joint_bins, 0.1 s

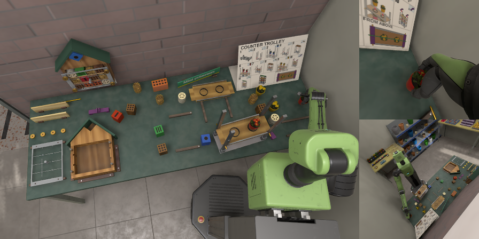R joints 32 18 47 -47 26, 633 -387 63, 0 0 -100, 86 -52 0, 45, tips 15 15 124, 23 75 125, 6 74 125, -10 37 61. Torso joints 802. Base. Camera -89 326 1381, 38 3 -92, 6 -100 -1

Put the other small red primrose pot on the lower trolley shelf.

126 129 139 118 129 80 128 128 128 128 128 128 128 128 128 128 128 128 128 128 128 128
